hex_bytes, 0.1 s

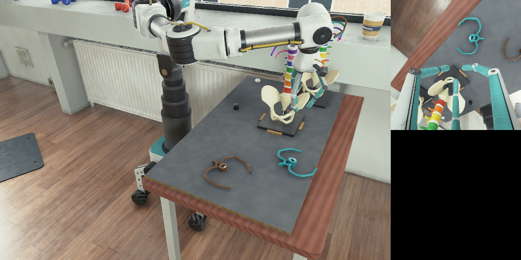R 333 519 912, 6 99 13, -97 3 23, 37, tips 0 -25 199, 22 12 199, -22 12 200. Base. Camera 1451, -2 55 83, 100 4 0

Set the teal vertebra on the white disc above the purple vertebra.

8C482B8BF7E283071FC8D800800800800800800800800800800800800
